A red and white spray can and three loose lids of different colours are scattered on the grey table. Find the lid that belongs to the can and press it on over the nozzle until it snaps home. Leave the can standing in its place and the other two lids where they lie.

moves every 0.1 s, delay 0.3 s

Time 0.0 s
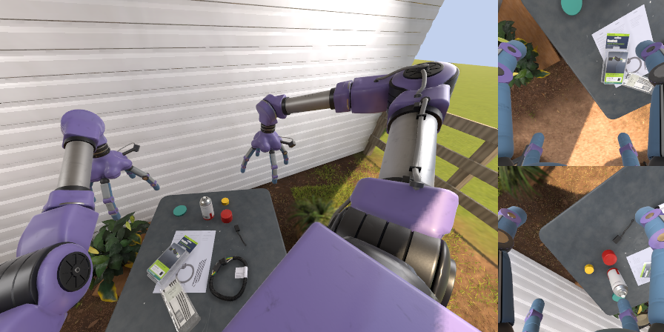C537 R520619407500600500404500471195t500390679i609500679m500609679r391500679 L381617361500600500596500529196t500610679i610500679m500390679r390500679

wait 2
R498503500499501502500
R496507499498502504500
R493511498498503506500
R490514497497505508500
R487516497495506511500
R484519497494508513500
R482521497494509515500
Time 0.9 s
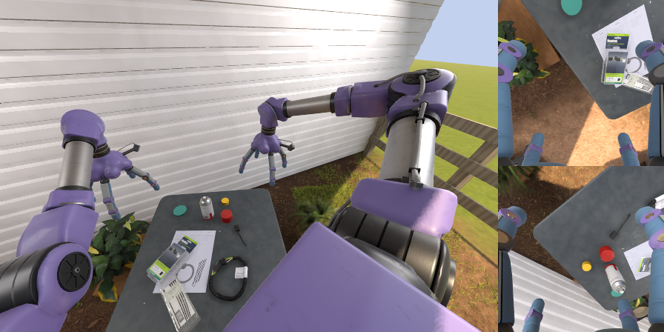C537 R518621407495600498404495474195t500390679i609500679m500609679r391500679 L381617361500600500596500529196t500610679i610500679m500390679r390500679

R481521497493511516500
R480521497492512517500
R479521498492513517500
R479520499492513517500
R481518501492514517500
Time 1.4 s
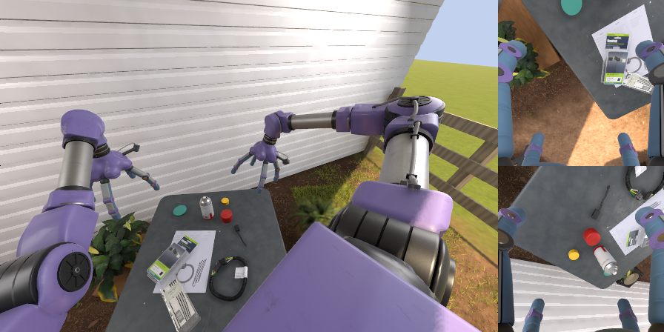C537 R508632404467594489406466494195t500390679i609500679m500609679r391500679 L381617361500600500596500529196t500610679i610500679m500390679r390500679

R482517501491514516500
R484516502492514515500
R486515503492514513500
R489513503493513511500
R491511503494511510500
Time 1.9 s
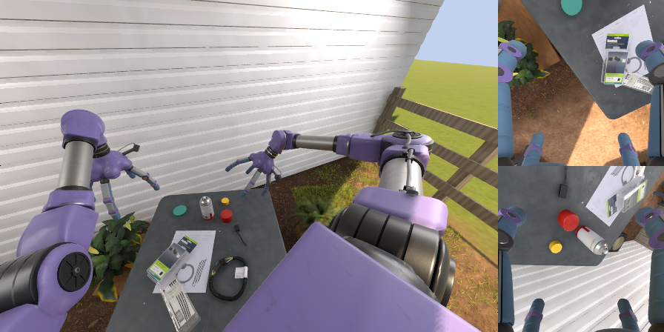C537 R496641404438577487422441523195t500390679i609500679m500609679r391500679 L381617361500600500596500529196t500610679i610500679m500390679r390500679

R493509503495509508500
R495507503496507506500
R497505502497504504500
hold
hold
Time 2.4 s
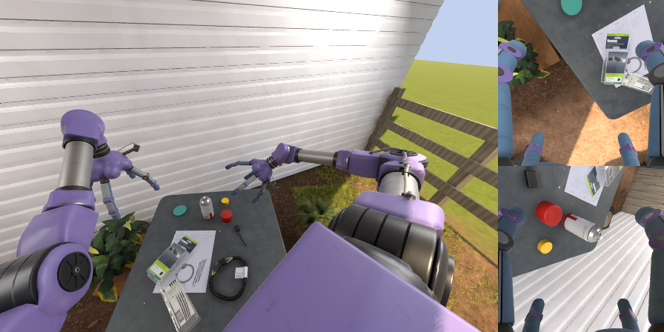C537 R491647405423563493441433545195t500390679i609500679m500609679r391500679 L381617361500600500596500529196t500610679i610500679m500390679r390500679

hold
hold
R497504499502501502500t500511500i490500500m500490500r510500500
R494509497504503505500t500512500i488500500m500488500r512500500
R491512494506505508500t500510500i489500500m500489500r511500500
R490513494508507509500t500506499i490500499m500490499r510500499
